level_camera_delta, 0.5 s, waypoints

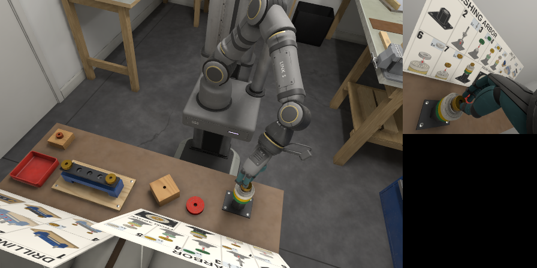R 178 592 335, -1 100 0, -80 0 -60, 10, tips 13 28 104, 20 51 106, 5 51 105. Base. Camera 740, 7 77 64, 100 -9 0

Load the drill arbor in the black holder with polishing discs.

R501501502499392499501t499500500i500500500m500500500 B500500500
